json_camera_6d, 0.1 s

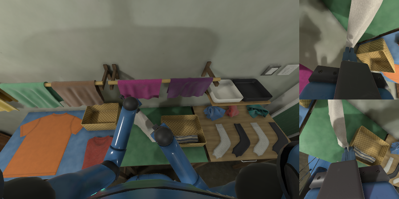R 52 185 692, -3 15 99, 73 -67 12, 2. L -99 56 794, -3 15 99, -74 66 -12, 2. Base. Head -3 52. Camera 1704, 0 -62 -78
{"right": {"position": [0.052, 0.185, 0.692], "rotation": [-0.681, -0.727, 0.092, 0.732, -0.670, 0.120], "gripper": 0.002}, "left": {"position": [-0.099, 0.056, 0.794], "rotation": [0.675, 0.732, -0.092, -0.738, 0.665, -0.120], "gripper": 0.002}, "base": [0.000, 0.000, 0.000], "head": [-0.053, 0.900]}

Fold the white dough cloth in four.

{"right": {"position": [0.054, 0.180, 0.683], "rotation": [-0.675, -0.734, 0.077, 0.737, -0.668, 0.099], "gripper": 0.000}, "left": {"position": [-0.098, 0.051, 0.784], "rotation": [0.675, 0.735, -0.072, -0.738, 0.667, -0.102], "gripper": 0.000}, "base": [0.000, 0.000, 0.000], "head": [-0.053, 0.900]}
